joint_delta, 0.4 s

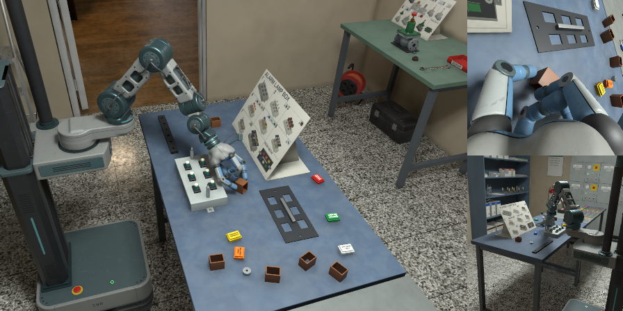R joints 0 31 33 121 19 -18 113, 609 -345 40, 42 -61 -67, -82 -57 0, 47, tips 0 -33 157, -12 0 135, 0 33 158, 23 0 98. Torso joints 594. Base. Camera 190 -1453 1045, 27 75 -60, 95 -31 3

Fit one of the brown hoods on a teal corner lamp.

R500500506498501497501496t500504501i498500499m500497500r500500500
